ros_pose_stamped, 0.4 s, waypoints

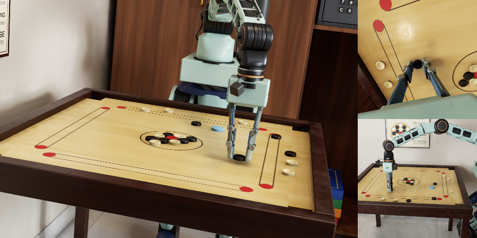R 682 183 32, 1 0 -100, 0 -100 0, 30. Base. Camera 1981 273 428, -95 -18 -25, -22 97 11
pose: {position: {x: 0.6822, y: 0.1827, z: 0.0323}, orientation: {x: -1.000, y: -0.002, z: -0.003, w: 0.002}}
gripper: {position: 0.0296}
base: {forward: 0.0000, left: 0.0000, turn_left: 0.000}

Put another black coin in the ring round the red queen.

pose: {position: {x: 0.6602, y: 0.0444, z: 0.0497}, orientation: {x: -0.981, y: -0.195, z: -0.002, w: 0.003}}
gripper: {position: 0.0239}
base: {forward: 0.0001, left: -0.0001, turn_left: 0.000}
